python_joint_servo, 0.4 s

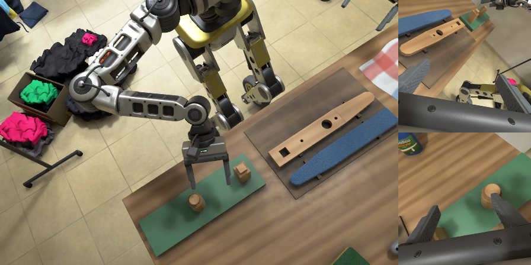R joints 78 78 -84 124 -139 77 82, 469 -389 144, 60 -35 -72, -50 -87 0, 85. L joints 2 58 16 116 -61 82 -29, 360 242 214, 17 -87 -46, -87 -35 35, 110. Torso joints 368. Base. Camera 705 -429 998, -40 11 -91, 57 81 -16
right.servo_j([1.354, 1.362, -1.471, 2.162, -2.431, 1.351, 1.435])
right.gripper.move(0.085)
left.servo_j([0.034, 1.013, 0.284, 2.033, -1.058, 1.436, -0.503])
left.gripper.move(0.110)
torso.move(0.368)
base.move(0.000, 0.000, 0.000)

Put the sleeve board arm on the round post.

right.servo_j([1.382, 1.358, -1.526, 2.199, -2.406, 1.150, 1.234])
left.servo_j([0.030, 1.010, 0.284, 2.033, -1.061, 1.435, -0.507])
torso.move(0.370)
